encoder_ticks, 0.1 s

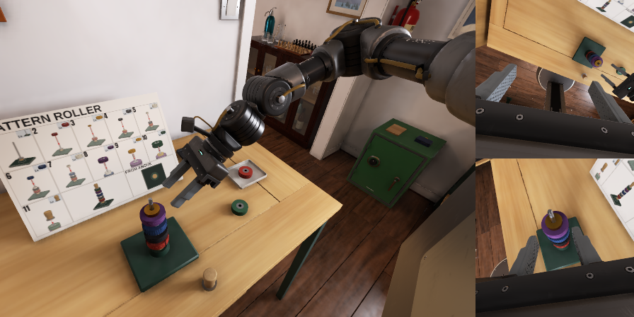R joints 84 46 -112 116 -19 -9 -103, 503 -111 204, 26 70 -67, 94 -34 0, 51. L joints 136 8 -128 76 -74 51 150, 571 158 513, 0 0 -100, 0 -100 0, 110. Torso joints 844. Camera 205 89 582, 45 -64 -62, -76 -64 11
2999,2569,778,3363,1828,1951,880,51,3594,2135,589,2916,1209,2628,3756,110,844

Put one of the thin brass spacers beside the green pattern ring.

2995,2563,779,3359,1830,1949,879,51,3594,2135,588,2915,1209,2628,3756,110,844
